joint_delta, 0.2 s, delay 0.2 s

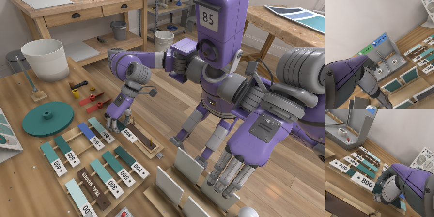R joints 123 50 -67 126 -118 96 -110, 516 -138 86, 3 0 -100, 100 -1 3, 25, tips 15 27 124, 24 67 126, 7 67 125, -10 42 56. L joints 155 55 -67 100 88 -106 44, 499 249 299, 0 0 -100, -100 0 0, 96, tips 15 12 123, 21 -106 124, 4 -106 125, -13 -107 122. Torso joints 251. Base. Camera 741 256 632, -54 -46 -71, -69 72 7

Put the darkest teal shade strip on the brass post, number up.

R546449456598532562653485t502516496i499491498m500492497r500500500 L500500500500500500500500 B500500500
